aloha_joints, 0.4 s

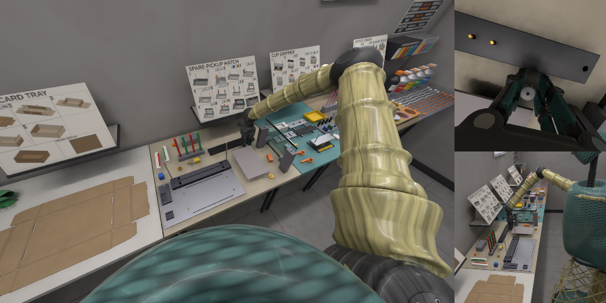R joints 110 29 30 88 118 44 24, 811 -278 29, 0 0 -100, 23 -97 0, 25. Torso joints 773. Base. Head -11 48. Camera 128 -16 759, 65 -13 -75, -19 -98 0
[1.928, 0.514, 0.525, 1.542, 2.052, 0.772, 0.420, 0.22, 0.773, 0.000, 0.000, 0.000, -0.191, 0.841]

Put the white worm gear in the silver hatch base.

[1.983, 0.524, 0.529, 1.560, 2.080, 0.815, 0.403, 0.13, 0.773, 0.000, 0.000, 0.000, -0.191, 0.841]
